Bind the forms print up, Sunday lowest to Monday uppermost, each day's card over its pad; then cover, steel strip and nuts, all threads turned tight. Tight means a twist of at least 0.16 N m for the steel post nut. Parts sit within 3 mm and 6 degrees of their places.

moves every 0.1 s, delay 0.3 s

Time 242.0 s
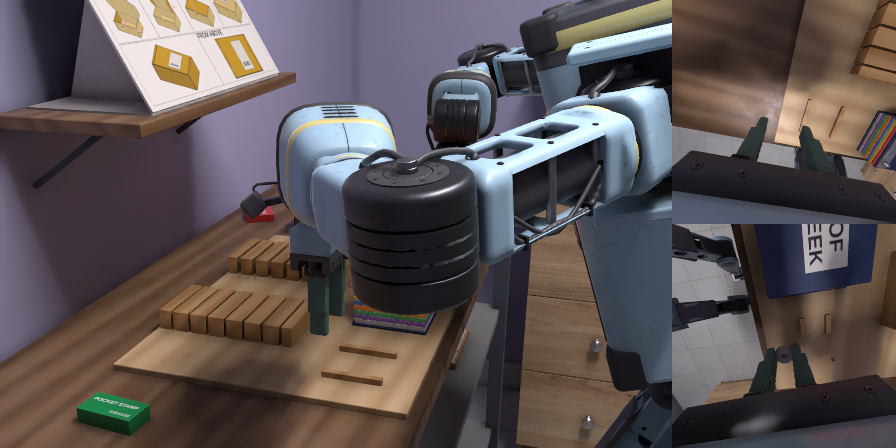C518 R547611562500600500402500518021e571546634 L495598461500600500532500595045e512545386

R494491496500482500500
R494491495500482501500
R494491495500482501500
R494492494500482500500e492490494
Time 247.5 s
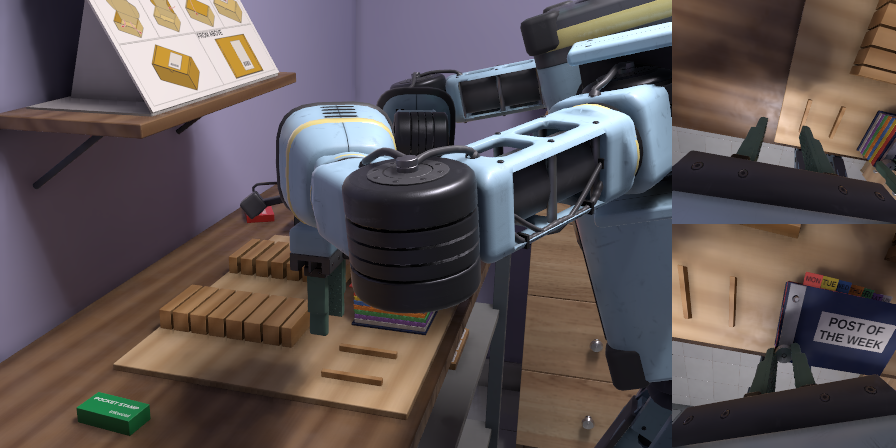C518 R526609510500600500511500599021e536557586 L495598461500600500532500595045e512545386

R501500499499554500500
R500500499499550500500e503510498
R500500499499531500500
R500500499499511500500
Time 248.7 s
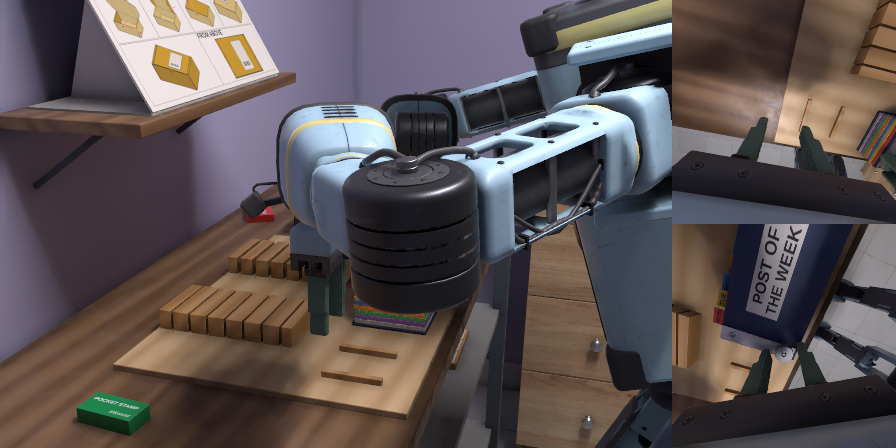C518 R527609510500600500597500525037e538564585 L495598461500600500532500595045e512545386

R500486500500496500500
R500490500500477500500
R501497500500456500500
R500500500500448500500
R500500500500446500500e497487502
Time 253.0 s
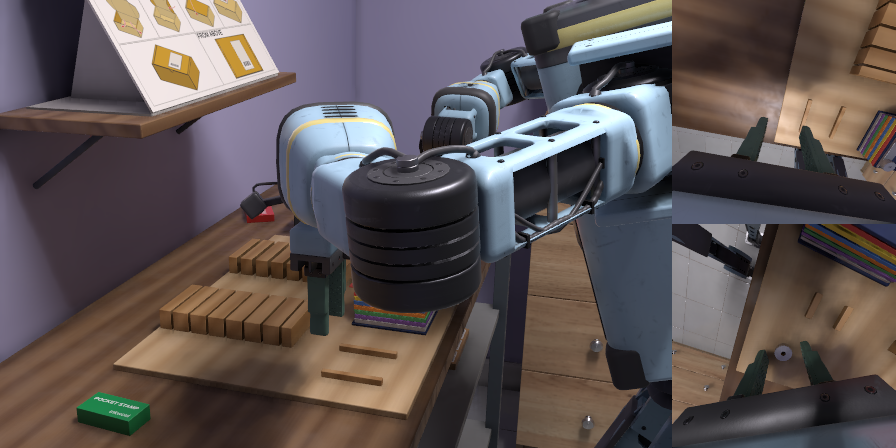C518 R546623576500600500404500472046e585551640 L495598461500600500532500595045e512545386

hold
hold
hold
hold
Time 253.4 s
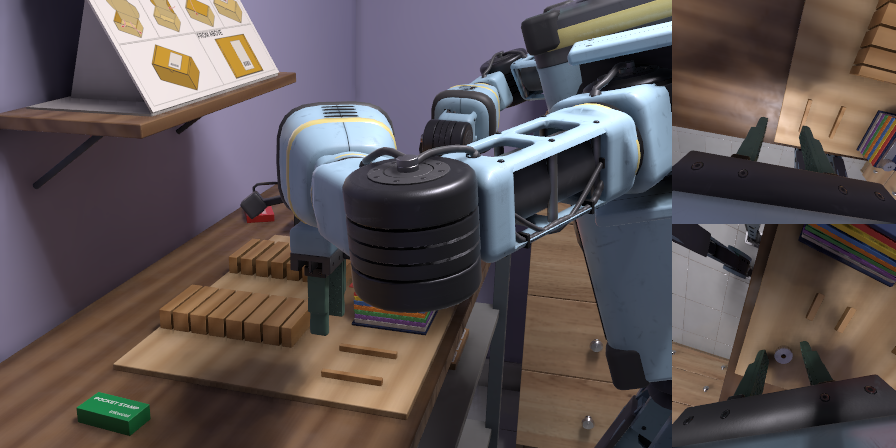C518 R546624576500600500404500472031e585551640 L495598461500600500532500595045e512545386

R499495500
R499490499500498500500
R498484494500493500500
R497481490500488500500
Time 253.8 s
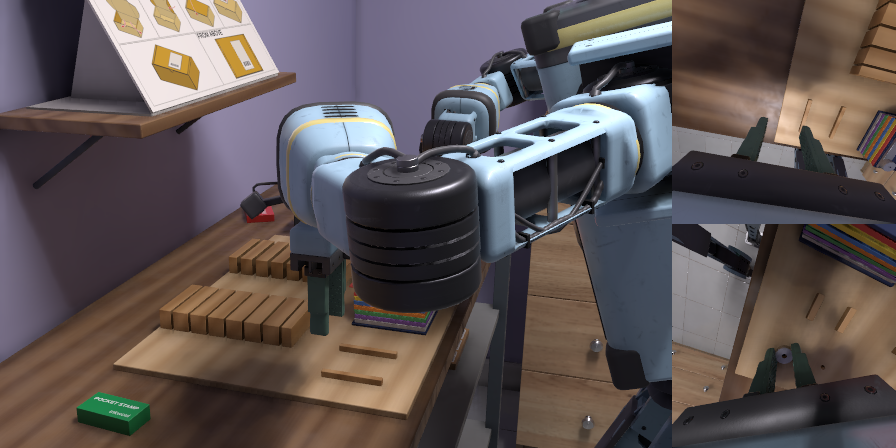C518 R546623576500600500404500472022e584551640 L495598461500600500532500595045e512545386

R496480487500484500500
R496480485500482500500e482488494
R496480485500482500500e481487493
R496481485500482500500
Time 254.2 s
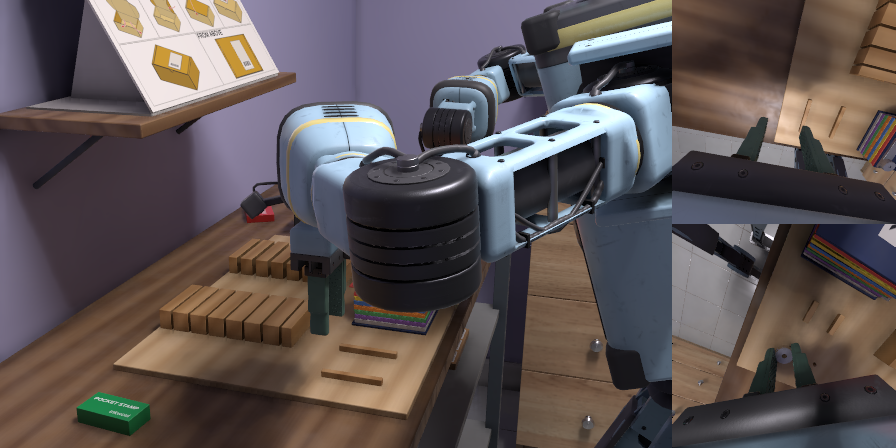C518 R545616573500600500409500459022e580547638 L495598461500600500532500595045e512545386

R495481484500482500500
R493483483500482500500
R488488475500484500500
R483493466500487500500
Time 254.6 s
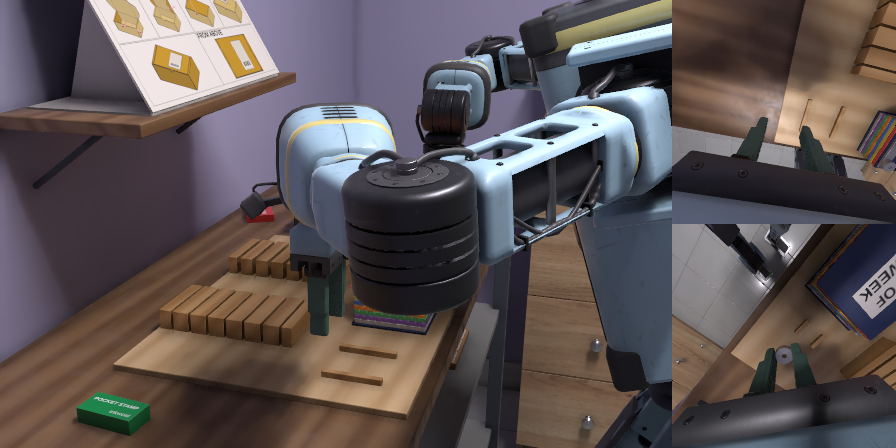C518 R543607566500600500423500436022e572542635 L495598461500600500532500595045e512545386

R477497460500488500500
R474499456500489500500e460498461
R474500454500490500500
R474500454500489500500
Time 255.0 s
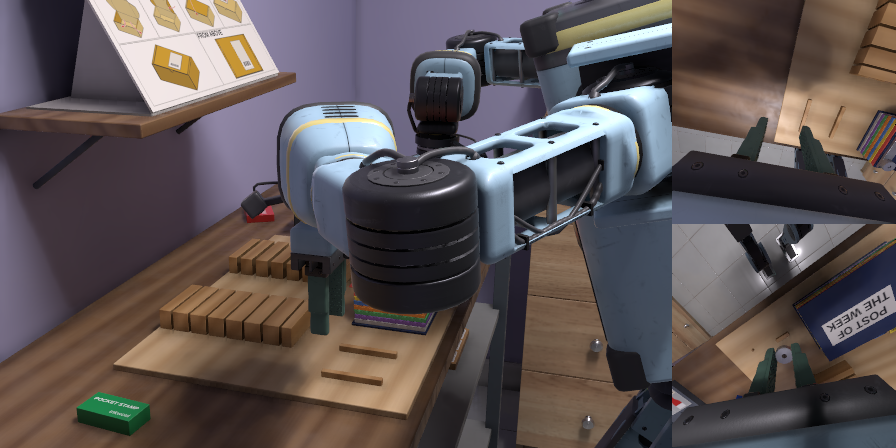C518 R536603554500600500440500420022e557541624 L495598461500600500532500595045e512545386

R475500454499489500500
R475500455499490501500
R476501458499491501500
R479501464500492501500
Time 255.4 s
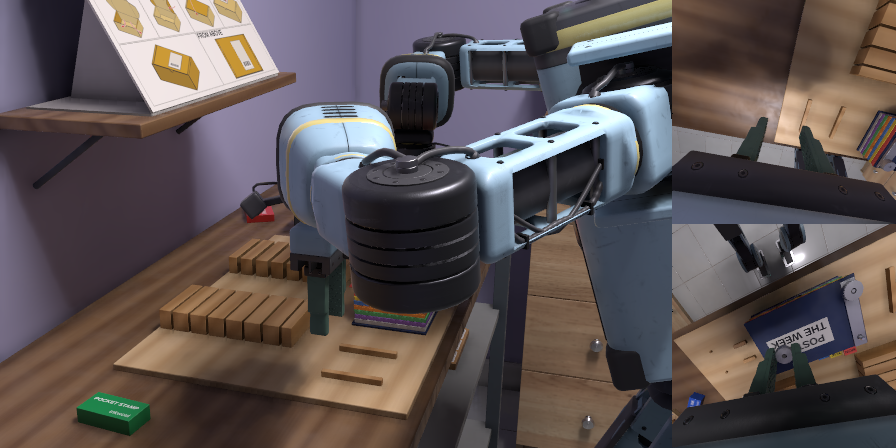C518 R524603534501600501455501411022e542541605 L495598461500600500532500595045e512545386

R486502475500495501500e491498474
R493503486499498500500
R497502495499499500500
R499501499
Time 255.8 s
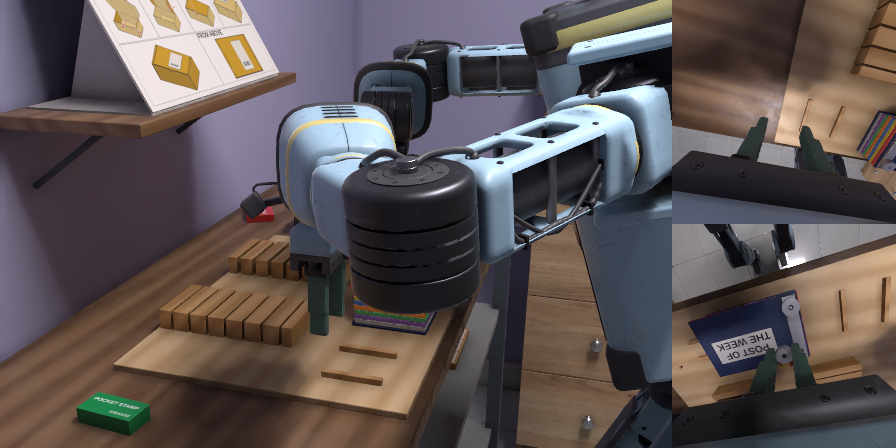C518 R514603517500600501467501406022e534542589 L495598461500600500532500595045e512545386

hold
R500500500
hold
hold
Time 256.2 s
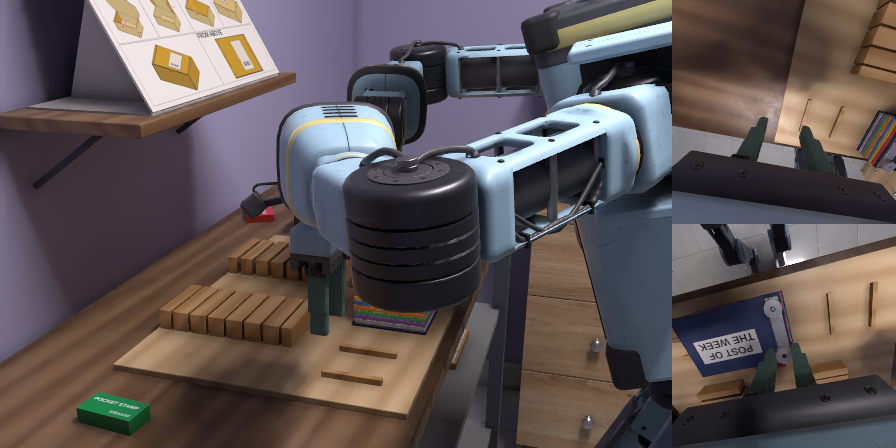C518 R513604514500600500468500405022e534542588 L495598461500600500532500595045e512545386

hold
R496500502
R492501504
R493504503
R496506502
R498506501
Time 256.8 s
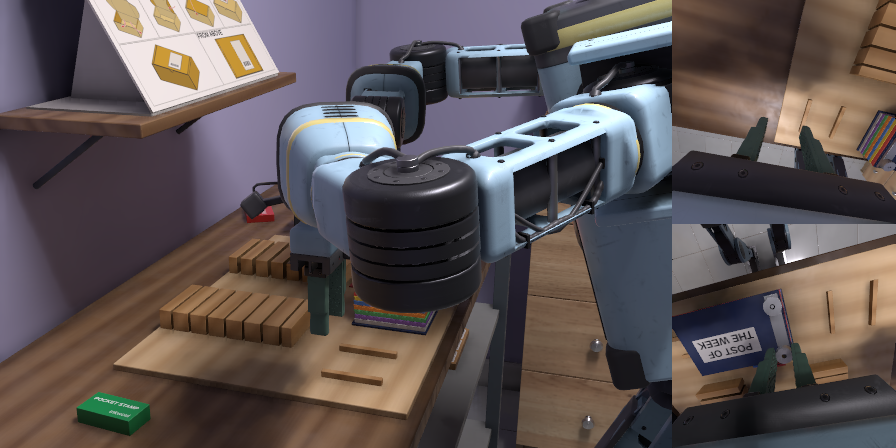C518 R511604515500600500468500405022e534542588 L495598461500600500532500595045e512545386

R499506500
R500504500
hold
hold
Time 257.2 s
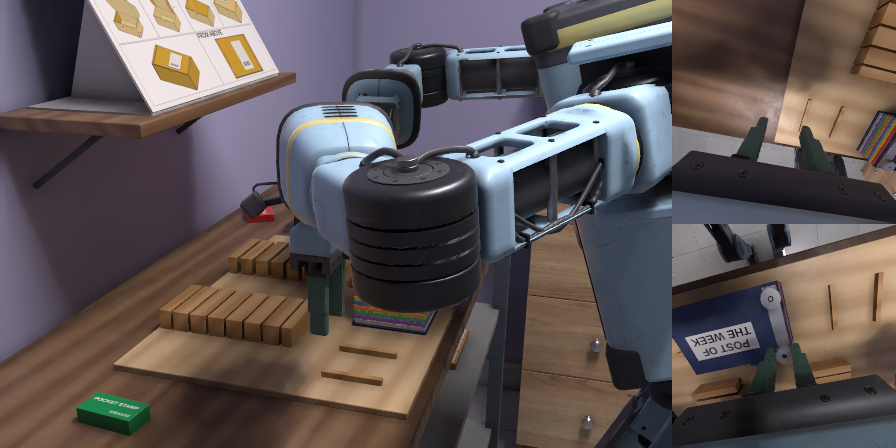C518 R510606516500600500468500405022e534543588 L495598461500600500532500595045e512545386

R500500500
R500498500
R501497500
R501498499
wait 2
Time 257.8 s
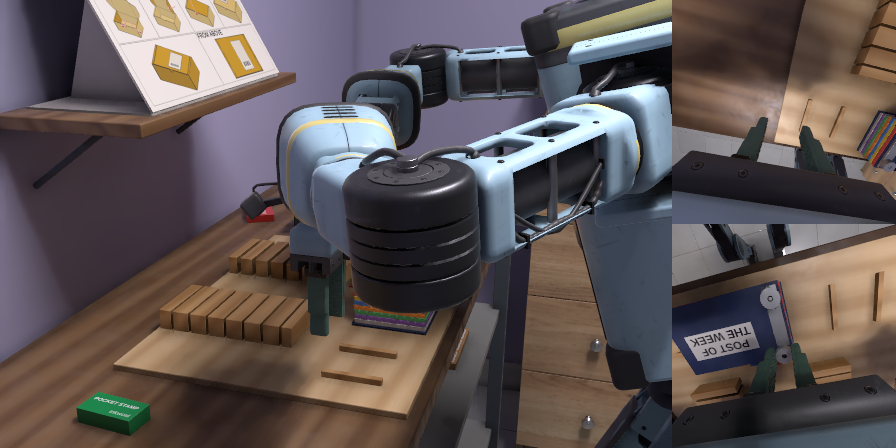C518 R510606516500600500468500405022e534543588 L495598461500600500532500595045e512545386

hold
R501500500
hold
R500502500
R500504500
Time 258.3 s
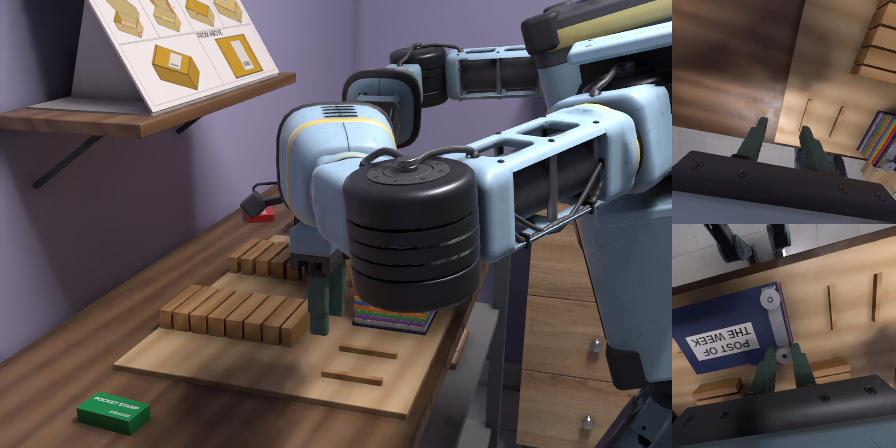C518 R510606515500600500468500405022e534543588 L495598461500600500532500595045e512545386

R500504500
hold
hold
R500500500
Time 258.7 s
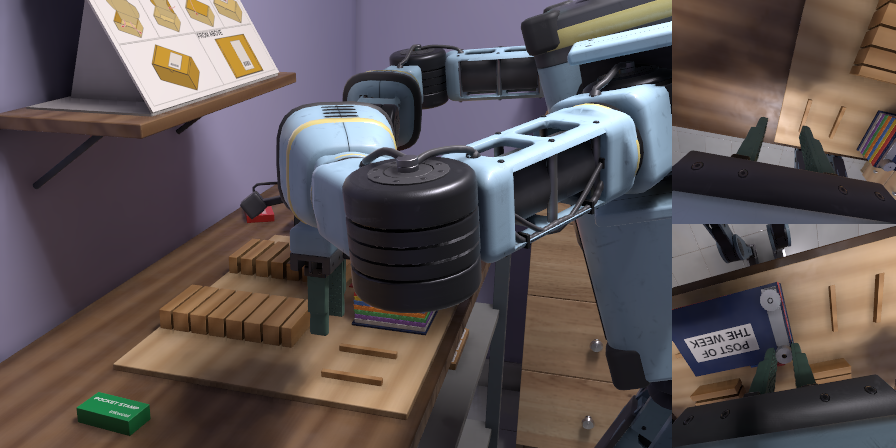C518 R511607515500600500468500405022e534544588 L495598461500600500532500595045e512545386

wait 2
R500502500
R500504500500504500500
R500504500500523500500
R500501500500543500500
R500500500500552500500e500502500
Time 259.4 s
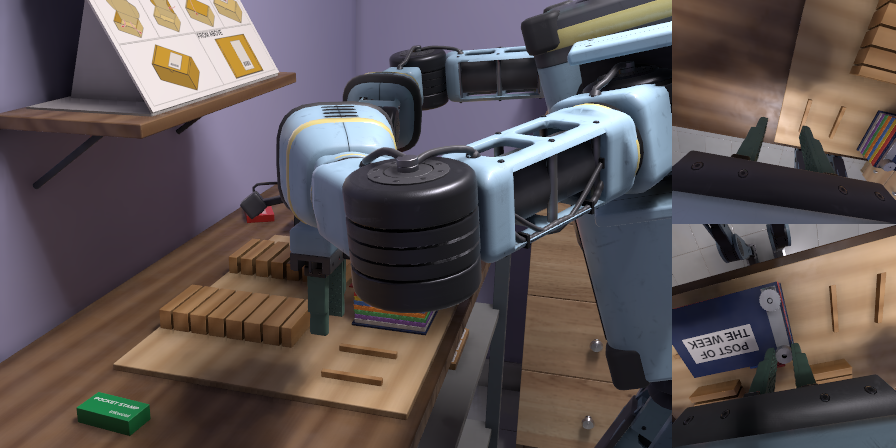C518 R511608515500600500466500406022e534545588 L495598461500600500532500595045e512545386

R500500501500554500500
R501500501500554500500
R501500501500555500500
R501500501500555499500e500504501
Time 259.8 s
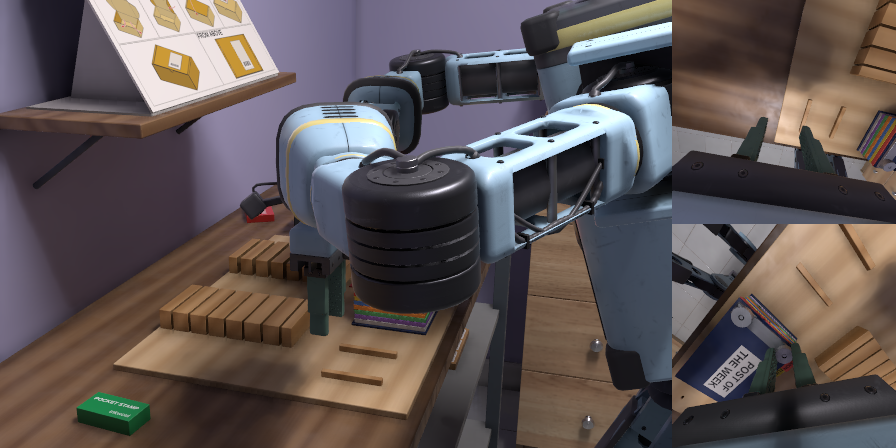C518 R510608515500600500412500452022e534546588 L495598461500600500532500595045e512545386

R501500501500554499500
R502500501500554500500
R502500501500554500500
R502500501500554499500e502505501
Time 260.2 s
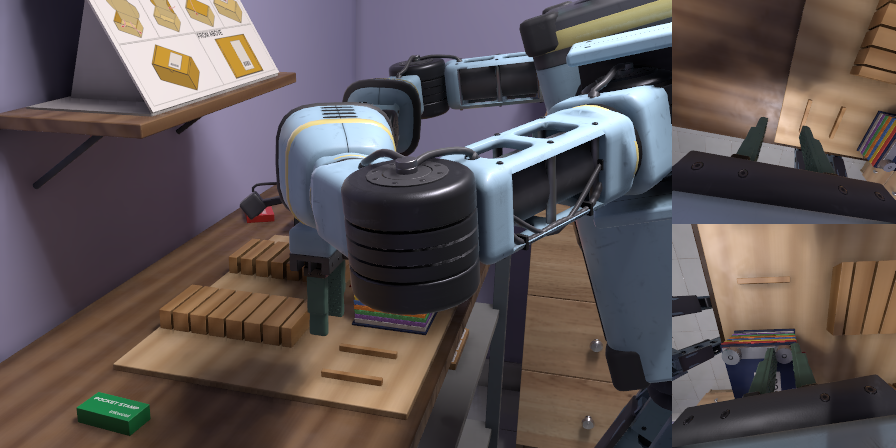C518 R510609515500600500409500542022e535549588 L495598461500600500532500595045e512545386

R502500501500555499500
R502500500499555499500
R502500500499554500500
R502500500499554500500e501506500
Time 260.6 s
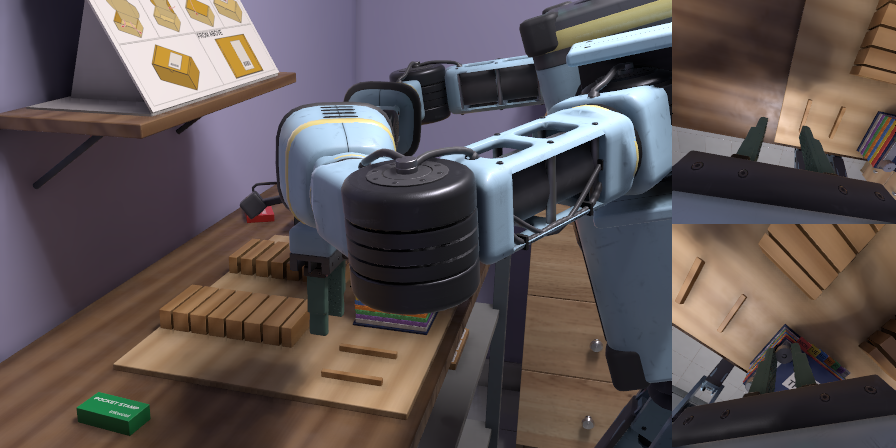C518 R510609515500600500470500595022e535551588 L495598461500600500532500595045e512545386

R501500500499554499500
R501499499499554499500
R501499499499554499500
R501499499499554500500e502508499
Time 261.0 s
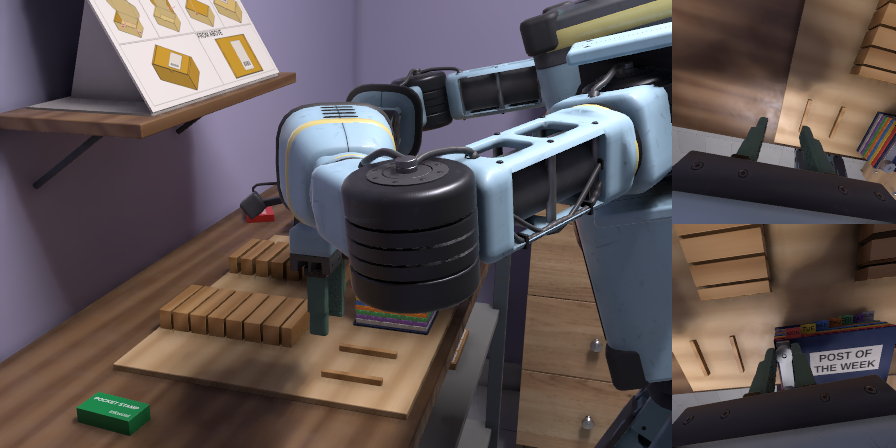C518 R510609516500600500541500591021e536555588 L495598461500600500532500595045e512545386

R501499498499553500500
R500499498499545500500
R500499498499533500500
R499499499500518500500
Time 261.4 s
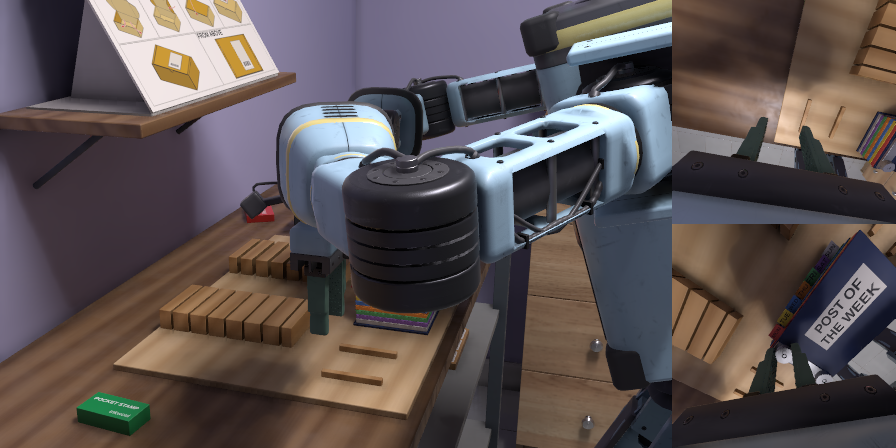C518 R511609516500600500594500533021e537559588 L495598461500600500532500595045e512545386

R499499499500506500500
hold
hold
R499499499499500500515
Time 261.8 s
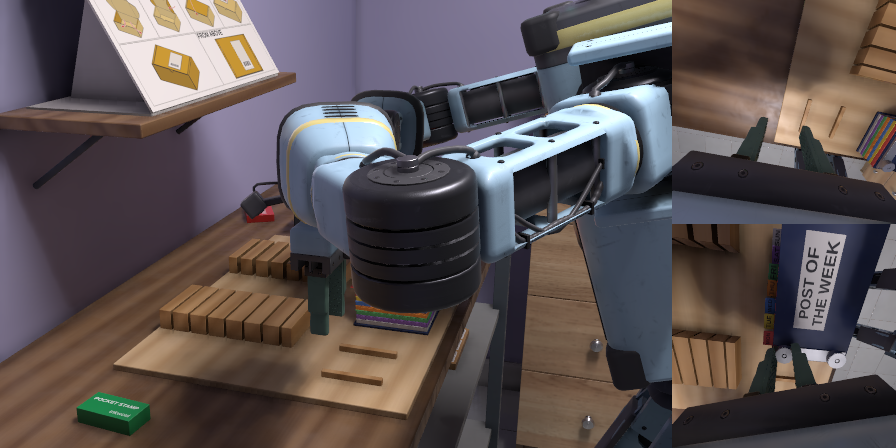C518 R511609516500600500600500502021e537561587 L495598461500600500532500595045e512545386

hold
hold
hold
R500496500
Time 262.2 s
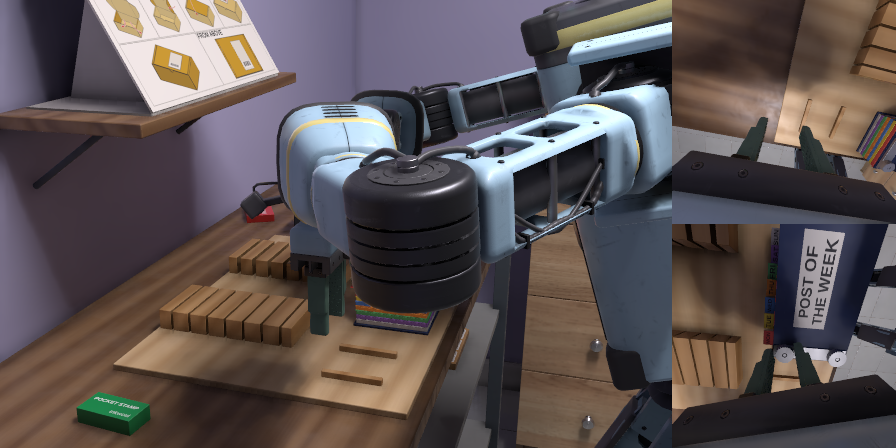C518 R510608516500600500600500501036e538561587 L495598461500600500532500595045e512545386

R500489500
R500487500500487501500
R500493500501465501500e496487501
R500499500501451500500e497487501
R500500500500447500500
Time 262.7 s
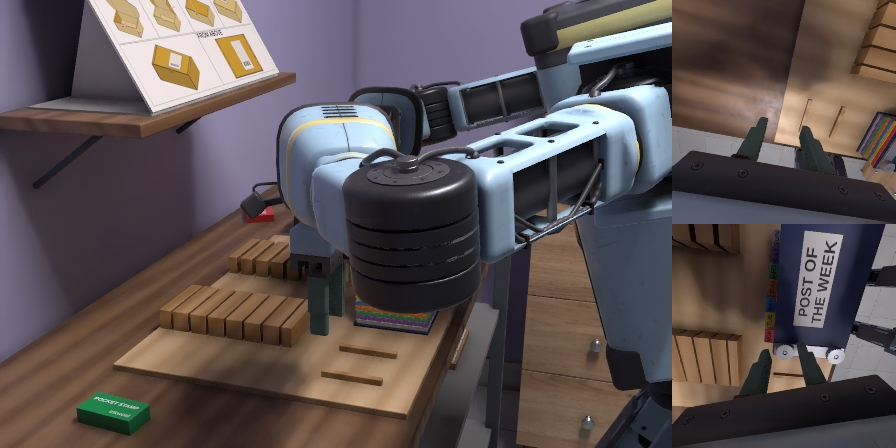C518 R510605515500600499600500504036e537559587 L495598461500600500532500595045e512545386

R500500500500446500500
R501501500500445500500
R500500500500446500500e498490501
R500500500500448500500
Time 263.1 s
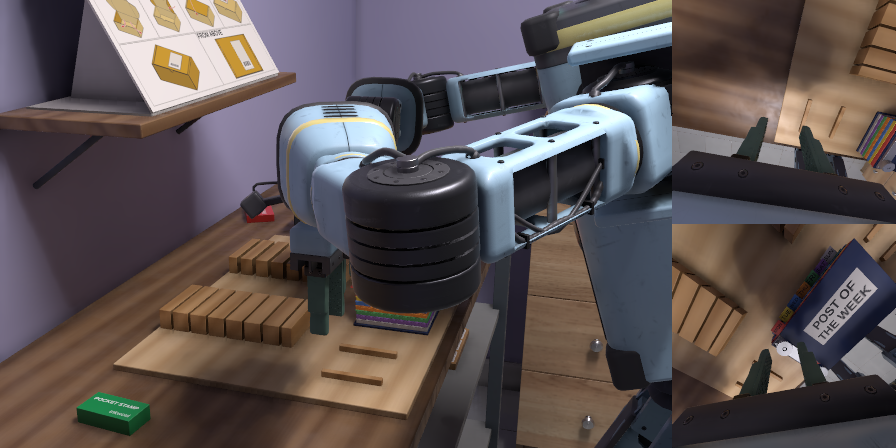C518 R510604515500600500572500569036e536555588 L495598461500600500532500595045e512545386

R500500500500458501500
R500500500499476502500
R500500501497487504496
R501500503495487506500
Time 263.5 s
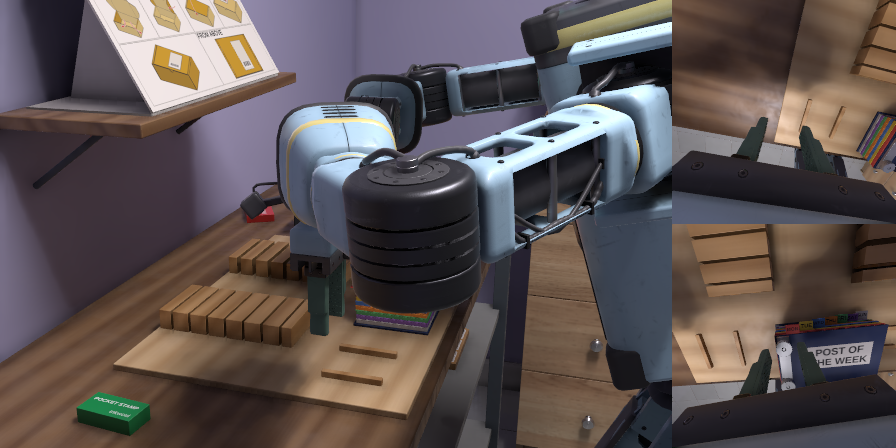C518 R511605515500600499501501600036e536552588 L495598461500600500532500595045e512545386

R503500507495485507500 L502500506
R506500511494484507500 L504500515
R508501515494484507500 L507501528
R509501516494484507500 L510503541
